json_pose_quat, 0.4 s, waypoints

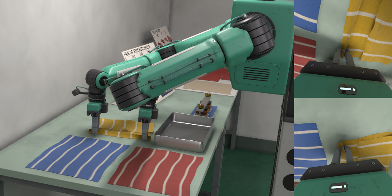R 640 37 14, 0 1 -100, 11 -99 -1, 17. L 439 25 14, 0 0 -100, 13 -99 0, 16. Base. Camera 57 1608 614, 23 -94 -26, -97 -25 6
{"right": {"position": [0.640, 0.037, 0.014], "rotation": [0.004, -0.998, -0.057, -0.001], "gripper": 0.017}, "left": {"position": [0.439, 0.025, 0.014], "rotation": [0.000, 0.998, 0.064, 0.000], "gripper": 0.016}, "base": [0.000, 0.000, 0.000]}

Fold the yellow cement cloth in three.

{"right": {"position": [0.640, 0.031, 0.012], "rotation": [0.003, -0.998, -0.056, 0.000], "gripper": 0.008}, "left": {"position": [0.440, 0.020, 0.013], "rotation": [0.001, 0.998, 0.064, -0.001], "gripper": 0.008}}
